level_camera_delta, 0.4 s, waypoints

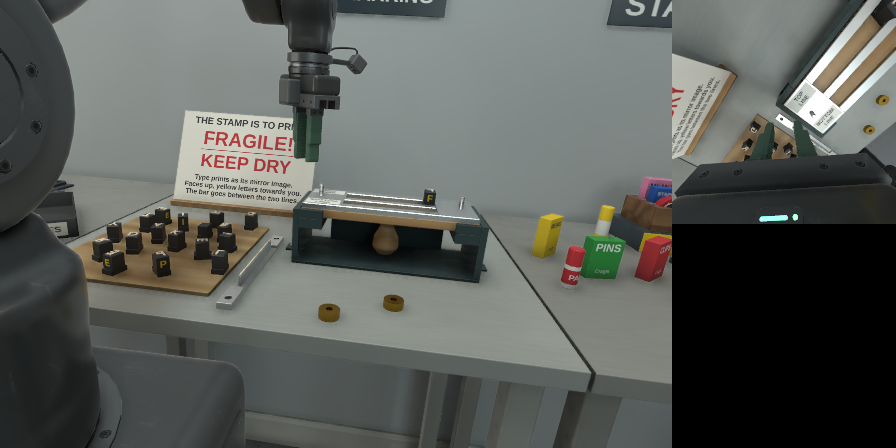R -43 101 689, 0 100 0, 57 0 -82, 27. Base. Camera 251, 2 31 95, 100 -6 0

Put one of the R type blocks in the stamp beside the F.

R406535521500460501500
